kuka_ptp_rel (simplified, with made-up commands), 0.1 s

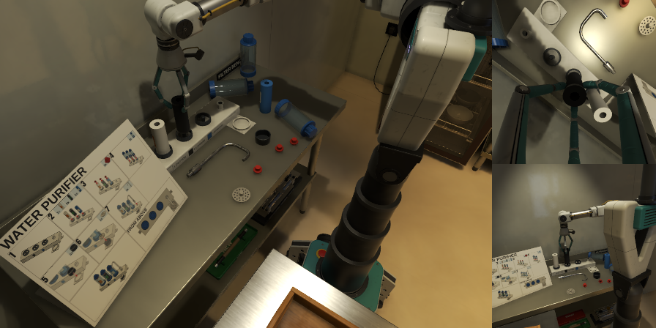R joints 85 21 -94 83 85 -84 -28, 647 -46 176, 0 0 -100, 0 100 0, 38, tips 0 -24 199, 23 13 199, -21 13 199. Torso joints 457. Base. Camera 105 692 884, 26 -62 -74, -92 -39 0

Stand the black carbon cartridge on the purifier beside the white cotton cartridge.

PTP_REL {A1 -0.43, A2 -0.25, A3 -0.10, A4 -0.53, A5 -0.32, A6 0.32, A7 -0.22}
GRIP(23.4)
